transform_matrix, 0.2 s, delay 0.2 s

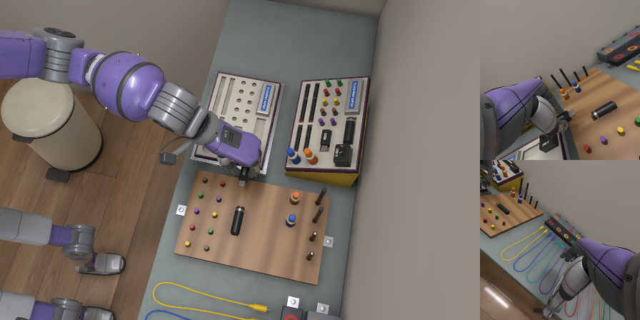R 362 -192 129, -10 0 -99, 99 0 -10, 96, tips 15 -12 123, 21 106 124, 4 106 125, -13 107 122. L 547 194 70, 13 -8 -99, -98 14 -14, 5, tips 15 -31 124, 16 -59 125, 6 -44 64, -10 -42 57. Base. Camera 572 -119 914, -4 37 -93, 100 7 -2
right matrix: -0.001 0.995 -0.102 0.362 1.000 0.001 -0.001 -0.192 -0.001 -0.102 -0.995 0.129; gripper: 0.096; thumb: 0.015 -0.012 0.123; index: 0.021 0.106 0.124; middle: 0.004 0.106 0.125; ring: -0.013 0.107 0.122
left matrix: -0.146 -0.981 0.128 0.547 -0.988 0.137 -0.075 0.194 0.056 -0.137 -0.989 0.070; gripper: 0.005; thumb: 0.015 -0.031 0.124; index: 0.016 -0.059 0.125; middle: 0.006 -0.044 0.064; ring: -0.010 -0.042 0.057
base: 0.000 0.000 0.000

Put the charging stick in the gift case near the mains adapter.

right matrix: -0.001 0.995 -0.102 0.361 1.000 0.000 -0.003 -0.192 -0.003 -0.102 -0.995 0.130
left matrix: -0.153 -0.967 0.204 0.524 -0.984 0.130 -0.126 0.287 0.095 -0.220 -0.971 0.057; gripper: 0.000; thumb: 0.016 -0.043 0.120; index: 0.018 -0.046 0.120; middle: 0.006 -0.045 0.064; ring: -0.010 -0.041 0.057
